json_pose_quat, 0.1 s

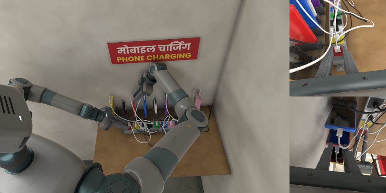R 676 15 1038, -15 50 -85, -93 -37 -6, 28. L 559 34 906, 35 -65 -67, -90 -44 -4, 26. Base. Camera -13 -384 1962, 59 29 -76, 38 -92 -6
{"right": {"position": [0.676, 0.015, 1.038], "rotation": [0.174, -0.802, 0.532, 0.207], "gripper": 0.028}, "left": {"position": [0.559, 0.034, 0.906], "rotation": [0.199, 0.771, -0.490, 0.355], "gripper": 0.026}, "base": [0.000, 0.000, 0.000]}

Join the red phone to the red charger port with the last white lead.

{"right": {"position": [0.675, 0.015, 1.037], "rotation": [0.173, -0.802, 0.532, 0.207], "gripper": 0.030}, "left": {"position": [0.558, 0.035, 0.905], "rotation": [0.199, 0.771, -0.489, 0.355], "gripper": 0.030}}
